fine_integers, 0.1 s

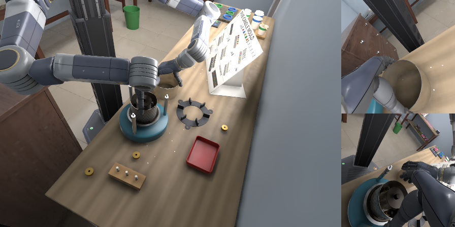R 426 -5 153, 0 0 -100, -84 54 0, 96, tips 15 -21 119, 21 114 120, 4 114 121, -13 115 117, -28 112 97. L 307 179 68, -1 0 -100, 79 61 -1, 96, tips 17 24 117, 21 -117 118, 4 -114 122, -12 -109 121, -28 -103 103. Base. Camera 847 -221 649, -48 41 -77, 55 83 10
42647,-518,15259,-15004,27567,21,9600,1467,-2050,11862,2090,11363,12005,414,11414,12076,-1257,11500,11692,-2835,11200,9680,30738,17896,6814,-13902,-28118,123,9600,1698,2386,11661,2110,-11707,11809,391,-11423,12249,-1235,-10928,12111,-2812,-10291,10304,0,0,0

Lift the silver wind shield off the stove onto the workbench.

42601,-565,14152,-15007,27563,0,9600,1472,-2063,11858,2083,11358,12009,385,11364,12074,-1266,11553,11693,-2834,11221,9714,30724,17876,6813,-13908,-28133,88,9600,1571,2936,11359,2110,-12163,11454,391,-12066,11698,-1233,-11528,11662,-2815,-10966,9841,-16,0,-1
